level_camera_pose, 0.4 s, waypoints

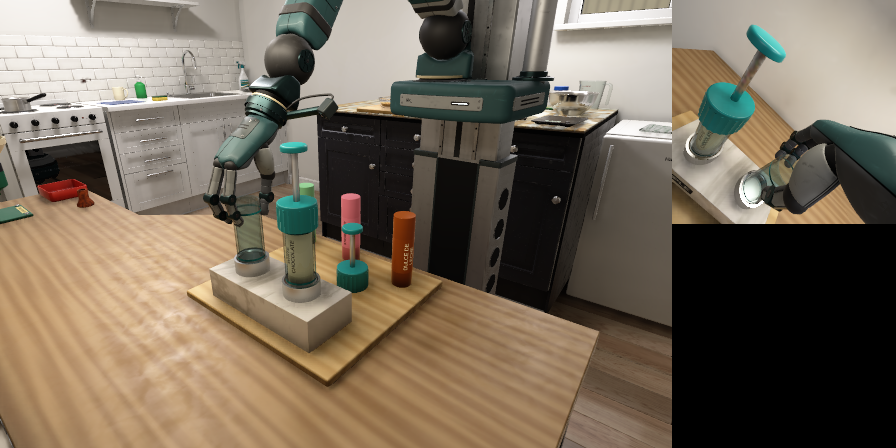R -134 205 551, -1 100 0, -64 -1 -77, 38, tips 17 19 124, 24 72 125, 5 74 124. Base. Camera 365, -1 38 92, 100 2 0
R466551388499600500436499423038t500500500i500500500m500500500 B500500500

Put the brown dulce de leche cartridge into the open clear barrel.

R466551388499600500436499423055t499492500i499510501m501507501
